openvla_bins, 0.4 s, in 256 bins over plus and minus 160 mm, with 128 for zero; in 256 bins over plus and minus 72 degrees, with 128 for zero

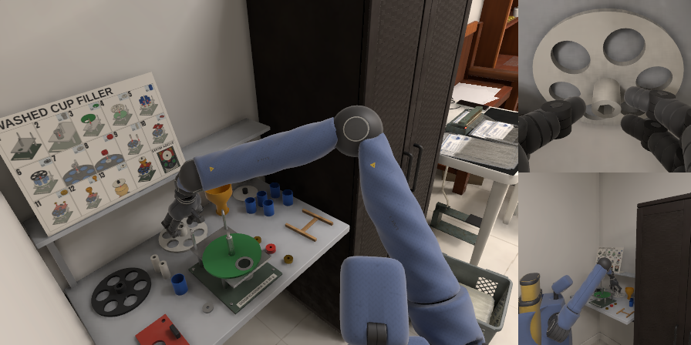R -268 183 1216, -23 59 78, -72 44 -54, 36, tips 0 -30 177, 15 29 178, -15 28 178. Base. Camera 838, -10 -84 -54

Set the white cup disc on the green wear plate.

126 136 138 128 128 128 62 128 128 128 128 128 128 128 128 128 128 128 128
